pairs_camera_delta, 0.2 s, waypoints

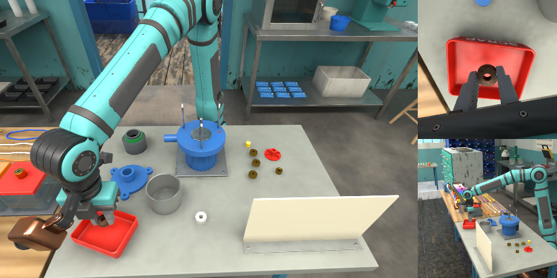R -258 196 560, -2 75 67, 100 -2 4, 27. Camera 582, 2 -75 -66

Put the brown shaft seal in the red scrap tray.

position x=+0 y=+22 z=+19 rotation rx=+0.2 ry=+0.2 rz=+0.0 grip=-9
